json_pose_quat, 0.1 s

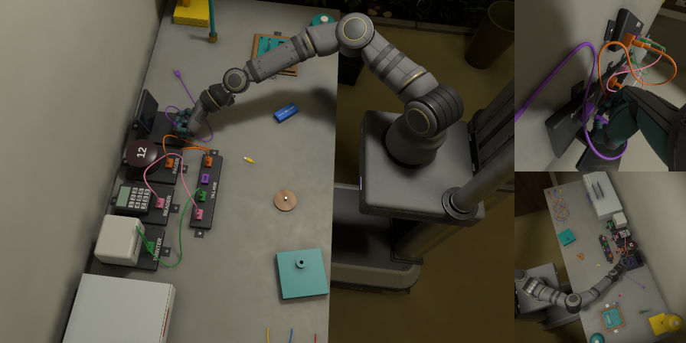R 698 14 42, 88 -9 -46, 4 99 -13, 1, tips 13 28 91, 16 46 92, 5 38 53. Base. Camera 437 622 1047, 2 -44 -90, -99 -12 4
{"arm": {"position": [0.698, 0.014, 0.042], "rotation": [0.513, -0.019, 0.855, -0.066], "gripper": 0.001, "thumb": [0.013, 0.028, 0.091], "index": [0.016, 0.046, 0.092], "middle": [0.005, 0.038, 0.053]}, "base": [0.000, 0.000, 0.000]}

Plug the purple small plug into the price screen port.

{"arm": {"position": [0.697, 0.013, 0.041], "rotation": [0.485, 0.022, 0.874, -0.001], "gripper": 0.000, "thumb": [0.016, 0.040, 0.085], "index": [0.018, 0.035, 0.085]}}
